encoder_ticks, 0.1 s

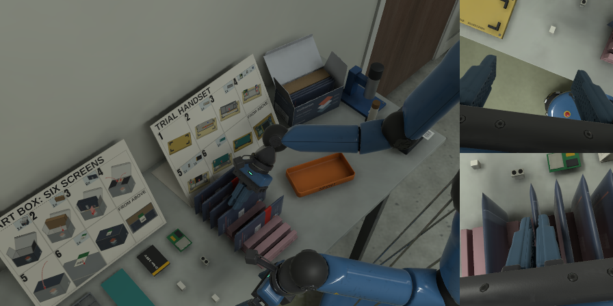R joints -13 12 71 36 -59 117, 559 9 119, 31 59 -75, 89 -46 0, 9. L joints 18 -16 127 8 -83 146, 419 292 230, 47 0 -88, -26 -96 -14, 94. Torso joints 845. Base. Camera 311 774 1390, 20 -58 -79, -94 -33 0
1902,2180,2861,2463,1380,3384,9,2254,1864,3489,2145,1099,3707,94,845,0,0,2048

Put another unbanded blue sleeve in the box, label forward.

1902,2166,2971,2434,1302,3446,7,2255,1863,3489,2145,1100,3706,94,845,0,0,2048
